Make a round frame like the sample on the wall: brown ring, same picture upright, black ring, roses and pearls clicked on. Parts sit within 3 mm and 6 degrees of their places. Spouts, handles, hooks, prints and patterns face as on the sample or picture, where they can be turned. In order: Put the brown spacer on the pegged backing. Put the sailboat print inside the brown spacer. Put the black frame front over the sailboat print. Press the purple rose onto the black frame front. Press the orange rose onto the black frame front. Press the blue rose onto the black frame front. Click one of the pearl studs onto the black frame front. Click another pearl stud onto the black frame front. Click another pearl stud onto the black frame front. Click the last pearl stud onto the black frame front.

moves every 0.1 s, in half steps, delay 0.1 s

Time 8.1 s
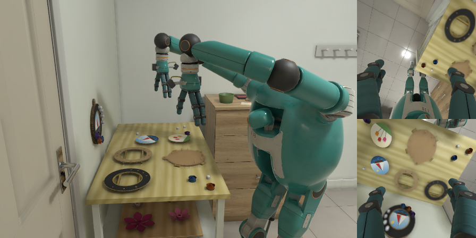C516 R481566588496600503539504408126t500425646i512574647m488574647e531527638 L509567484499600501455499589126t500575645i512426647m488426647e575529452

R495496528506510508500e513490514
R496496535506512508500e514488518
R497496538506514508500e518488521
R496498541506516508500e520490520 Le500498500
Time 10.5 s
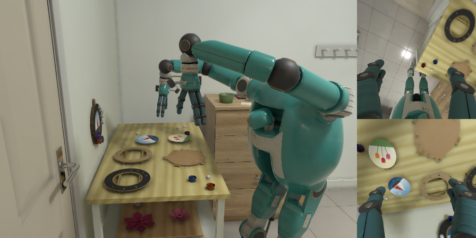C516 R481600618493600503485502401126t500425646i512574647m488574647e544546664 L509567484499600501455499589126t500575645i512426647m488426647e575528452

R493536449493492494500e465536480 Le500502500
R494532446494490496500e466530478
R495524443497488497500e467522475
R497526443498488495500e462524469
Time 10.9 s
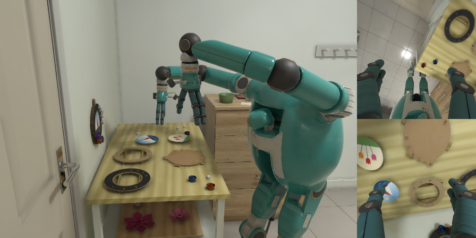C516 R480607607497600498492498400126t500425646i512574647m488574647e536553660 L509566484499600501455499589126t500575645i512426647m488426647e575528452

R497516443498488496500e467518471
R498516446499488498500e469514470
R500512450502488499500e472508471
R500508454502488499500e475504472
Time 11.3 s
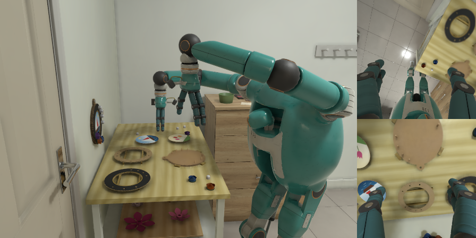C516 R479611595500600497501497400126t500425646i512574647m488574647e529558653 L509567484499600501455499589126t500575645i512426647m488426647e575529452

R499506459502488499500e478504475
R500504465500490500500e481502478
R500502470501492502500e485500480
R502502475503494501500e487498481
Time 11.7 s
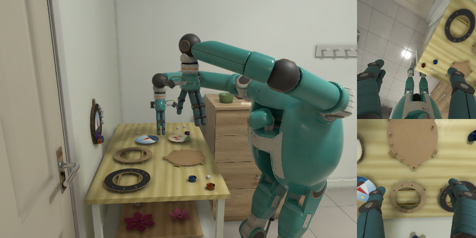C516 R479613586501600499509499400126t500425646i512574647m488574647e524558648 L509567484499600501455499589126t500575645i512426647m488426647e575529452

R501500482503496501500e493498488
R501500487500496500500e493500490
R500502491e496502495
hold
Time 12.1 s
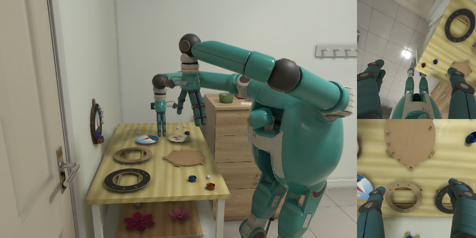C516 R479613582500600500512500401126t500425646i512574647m488574647e522558644 L509567484500600501455499589126t500575645i512426647m488426647e575529453

hold
hold
hold
R491508500t500504500i500496500m500496500 L510502493
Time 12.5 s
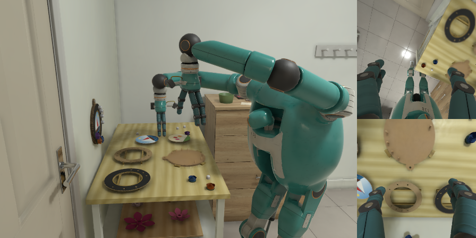C516 R479612582500600500512500401126t500425646i512574647m488574647e521558644 L509567484499600501455499589126t500575645i512426647m488426647e575529452

R479516498t500512500i500488500m500488500 L525504487
R463526495 L546506475
R448534492t500510499i500490499m500490499 L565508465
R432546489t500507500i500491500m500491500 L585512454
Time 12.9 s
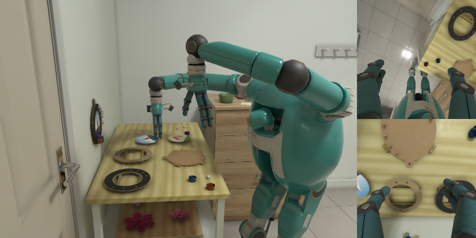C516 R473617582500600500512500401109t500436646i512562647m488562647e520561642 L517567480499600500455499589126t500575645i512426647m488426647e579529446

R418556488t500506500i500496500m500496500 L599514448
R413558486t500501500i500499500m500499500 L607514444
R414558488t500501501i500494500m500494500 L608512444
R425550489t500499500i500498500m500498500 L608512444
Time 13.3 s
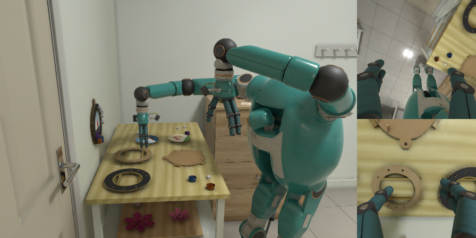C516 R456629579501600500512500401097t500442646i512556647m488556647e514568630 L538571469498600500455499589126t500575645i512426647m488426647e596531429

R440540492t500502500 L608514444e609502450
R457528493t500512500i500492500m500492500 L608514444
R472518495t500502500i500501500m500501500 L608512444500500496500
R486510498i500502500m500502500 L608514444
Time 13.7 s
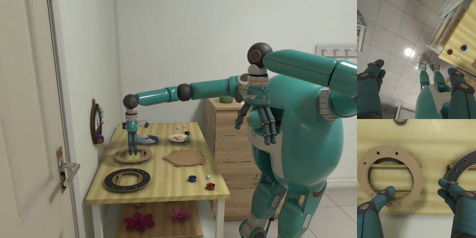C516 R445637577501600500513500401085t500448646i512550647m488550647e510573615 L561573456499600500455499589126t500575645i512426647m488426647e620532417

Rt500496499 L601512447
L589512454
L574510461
L551506471
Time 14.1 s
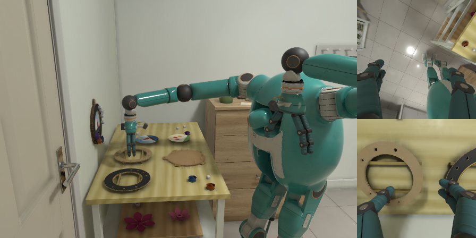C516 R444637577500600500513500401092t500445645i512554647m488554647e509573613 L582576446500600500455500589126t500575645i512426647m488426647e646533415

L533504481
R498500501 L516502491
hold
hold
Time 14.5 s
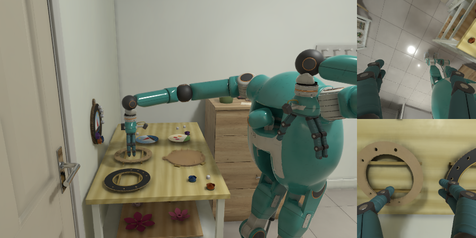C516 R444637577500600500512500401092t500445645i512554647m488554647e509573613 L588577442500600500455500589126t500575645i512426647m488426647e657533417

hold
Rt500511500i500492500m500492500
Rt500515500i500489500m500489500
Ri500489500m500489500
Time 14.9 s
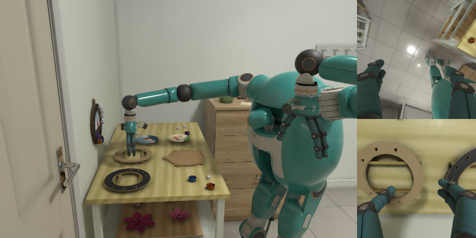C516 R444637577500600500513500401083t500450645i512550647m488550647e509573613 L588577442500600500455500589126t500575645i512426647m488426647e657533416

Rt500505500i500489500m500489500
Rt500502500i500488500m500488500
Rt500503500i500488500m500488500
Rt500508500i500495500m500495500
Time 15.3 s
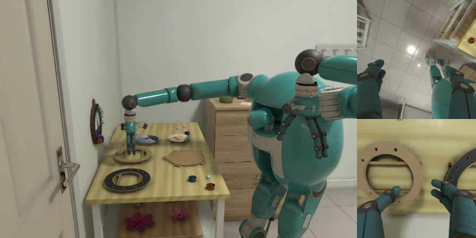C516 R444637577500600500513500401060t500459645i512536647m488536647e509573613 L588577442500600500455500589126t500575645i512426647m488426647e657533416

Rt500510500i500495500m500495500
Rt500505499i500495499m500495499
Rt500502500i500497500m500497500
Rt500505499i500496499m500496499
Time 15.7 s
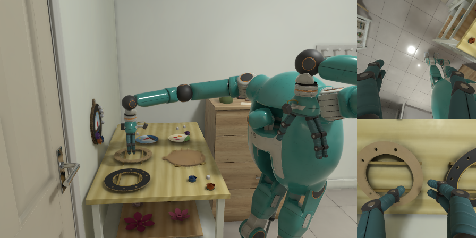C516 R444637577500600500513500401045t500467645i512530647m488530647e509573613 L588577442500600500455500589126t500575645i512426647m488426647e657533416

Rt500513498i500492498m500492498
Rt500501500i500499500m500499500
Rt500497501i500503501m500503501
hold
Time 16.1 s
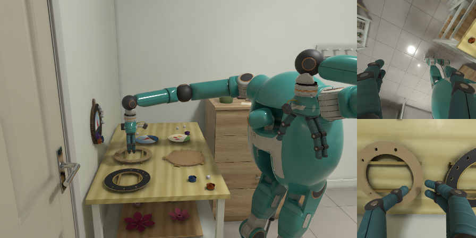C516 R444637577500600500513500401035t500473644i512525646m488525646e509573613 L588577442500600500455500589126t500575645i512426647m488426647e657533416

hold
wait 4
R500506500
R501518497
R502534495
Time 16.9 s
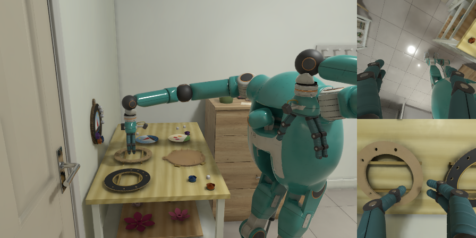C516 R444638577500600500513500401042t500469645i512529647m488529647e509573613 L588577442500600500455500589126t500575645i512426647m488426647e657533416

R501546493
R502548495
R503542497
R499530498501502502500
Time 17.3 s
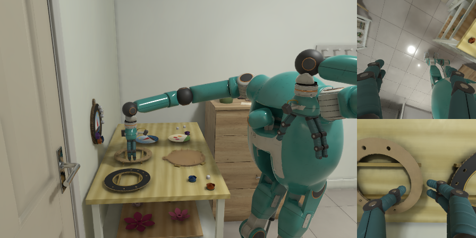C516 R444646576501600500513500401042t500469645i512529647m488529647e510578611 L588577442500600500455500589126t500575645i512426647m488426647e657533416

R500524500
R500518500
hold
hold
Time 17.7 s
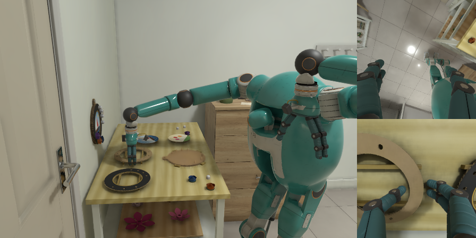C516 R444652576500600501512501401042t500469645i512529647m488529647e510580609 L588577442500600500455500589126t500575645i512426647m488426647e657533416

hold
hold
Rt500504500i500496500m500496500
R500500500t500512500i500488500m500488500
Rt500512500i500488500m500488500
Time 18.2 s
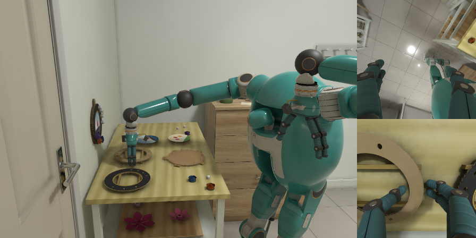C516 R444652576500600501512501401038t500472645i512527647m488527647e510580609 L588577442500600500455500589126t500575645i512426647m488426647e657533416

Rt500502499i500498499m500498499
Rt500504498i500496498m500497498
Rt500508497i500494498m500495498
Rm500494499
hold
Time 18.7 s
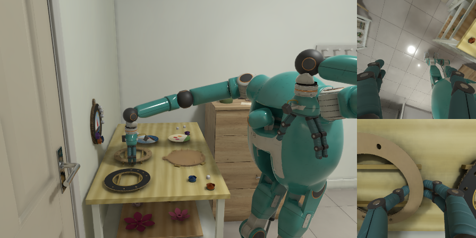C516 R444652576500600501512501401025t500478645i512520646m488520646e510580609 L588577442500600500455500589126t500575645i512426647m488426647e657533416

Rt500507498i500494498
Rm500494498
hold
R500498500
R500486500
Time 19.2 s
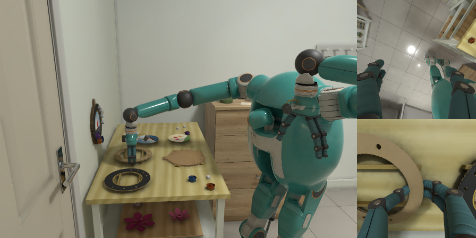C516 R444652576500600501512501401024t500479645i512520646m488520646e510580609 L588577442500600500455500589126t500575645i512426647m488426647e657533416

R502470499
R509452500500502500500e499472527
R522442499500508500500
R550448500499522498500
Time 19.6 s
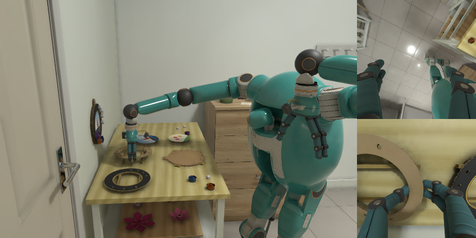C516 R445646576500600501511501401024t500478645i512520646m488520646e510577612 L588577442500600500455500589126t500575645i512426647m488426647e657533416

R581462500499536498500
R606480502500546500500
R618492501500550500500
R624500500499554498500
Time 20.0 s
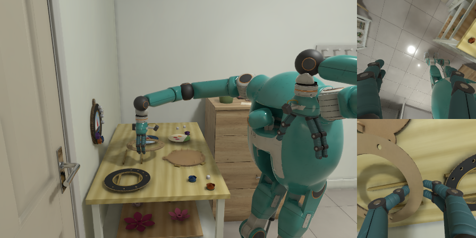C516 R460637576499600501488500401024t500478645i512520646m488520646e514573628 L588577442500600500455500589126t500575645i512426647m488426647e657533416

R624504500499554498500e531486561
R616510499499552498500e526486550
R602516499499546498500
R575530497499534498500
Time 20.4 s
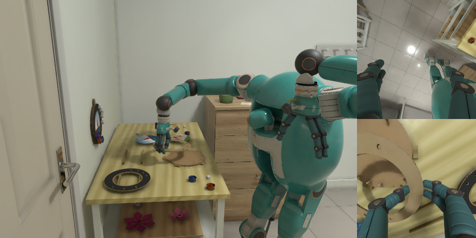C516 R486638576499600501451500413024t500478645i512520646m488520646e520571642 L588577442500600500455500589126t500575645i512426647m488426647e657533416

R546540500499522498500
R522544501
R506534499
R500520500
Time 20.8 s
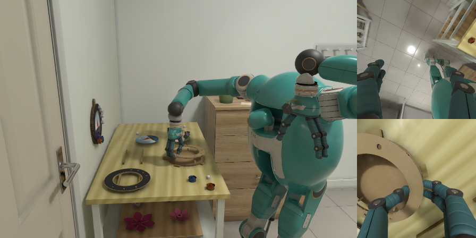C516 R498645576500600500436500423024t500478645i512520646m488520646e523574645 L588577442500600500455500589126t500575645i512426647m488426647e657533416

hold
hold
hold
hold
R499502498501502497500
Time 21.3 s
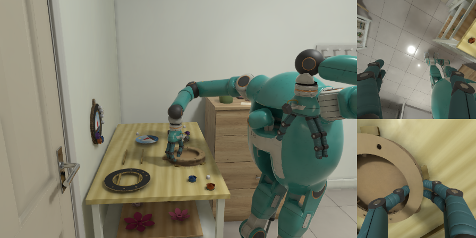C516 R498648576500600500436500423024t500478645i512520646m488520646e523575645 L588577442500600500455500589126t500575645i512426647m488426647e657533416

R498502496503504497500
R498504496503504497500
R497504499503504497500
R498508501504502498500
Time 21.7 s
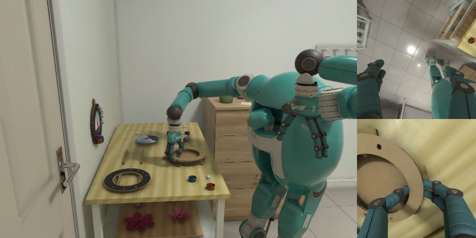C516 R498648575502600502435503424024t500478645i512520646m488520646e522576643 L588577442500600500455500589126t500575645i512426647m488426647e657533416

R500510500
R500510500500500500500
R500508500
R500506500498500501500
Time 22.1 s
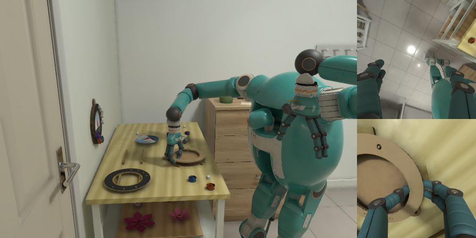C516 R498650575503600503434504425024t500478645i512520646m488520646e522577642 L588577442500600500455500589126t500575645i512426647m488426647e657533416

R500504500497500503500
R500504500497500503500
R500506500
R500506500498500501500
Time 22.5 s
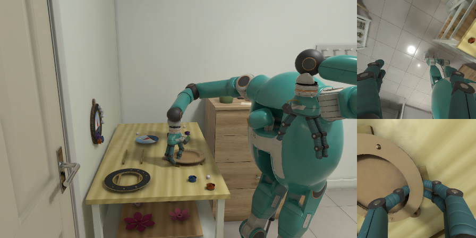C516 R498651575501600502434502425024t500479645i512519646m488520646e522577643 L588577442500600500455500589126t500575645i512426647m488426647e657533416

hold
hold
R500504500t500504499i500498500m500498500
Rt500499500i500499500m500499500
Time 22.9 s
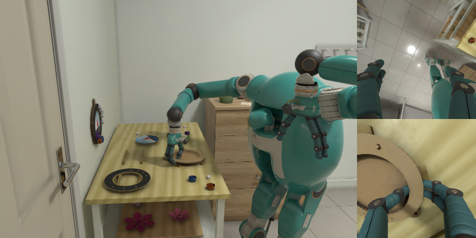C516 R498651575501600501434502425024t500479645i512520646m488520646e522577643 L588577442500600500455500589126t500575645i512426647m488426647e657533416

R500502500t500498500i500501500m500501500
Rt500497500i500503500m500503500
Rt500496500i500504500m500504500
R500500500t500491501i500509500m500509500
R500490500t500480501i500520500m500516500
